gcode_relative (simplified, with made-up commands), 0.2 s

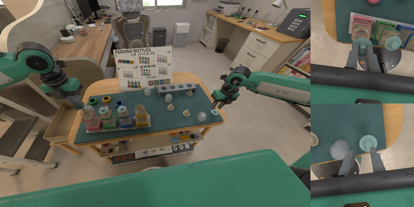R 443 -420 806, 1 0 -100, -6 -100 0, 33. L 476 282 926, 0 0 -100, -5 -100 0, 17. Base. Camera 130 -13 1278, 64 -10 -76, -15 -99 0

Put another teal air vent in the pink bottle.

T1 G91 G1 X-0.9 Y-14.5 Z-2.9
T2 G91 G1 X0.0 Y0.0 Z0.0 A0.0 B0.0 C0.0 S12.7
